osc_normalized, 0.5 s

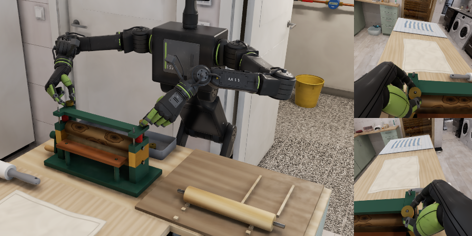R 585 -195 1069, 20 67 -71, 96 -29 0, 9, tips 17 30 124, 16 62 124, 7 45 62, -10 43 56, -22 42 51. L 589 113 1072, 17 -68 -71, -97 -24 0, 7, tips 16 -34 123, 15 -67 125, 6 -45 62, -10 -43 56, -22 -42 50. Base. Camera 1625 722 1648, -82 -39 -42, -45 89 3

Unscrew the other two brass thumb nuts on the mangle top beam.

[0.007, 0.009, 0.002, 0.007, -0.007, 0.444, 1.00, 0.000, 0.000, 0.003, -0.001, -0.008, -0.003, 0.000, 0.000, 0.000, 0.000, 0.000, 0.000, 0.000, 0.000, 0.000, -0.003, -0.005, -0.002, -0.003, -0.015, 0.445, 1.00, 0.000, -0.002, -0.006, -0.004, -0.005, 0.008, 0.000, 0.000, 0.000, 0.000, 0.000, 0.000, 0.000, 0.000, 0.000, 0.000, 0.000, 0.000]
